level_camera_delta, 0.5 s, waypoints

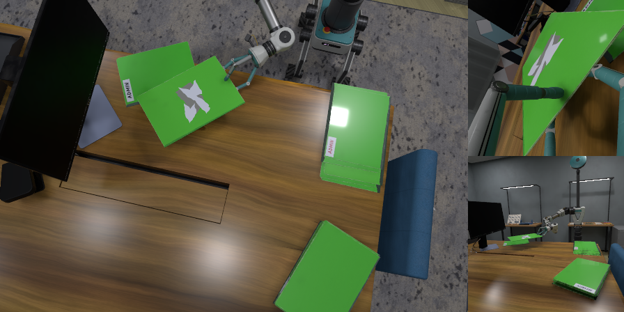R -38 1277 645, -84 21 -50, 17 98 11, 63, tips 0 23 183, 34 30 199, -35 30 200. Base. Camera 1418, 1 97 25, 100 -1 0

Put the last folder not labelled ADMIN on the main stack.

R453518469500528500501t500515489i499490500m500490500 B500500500
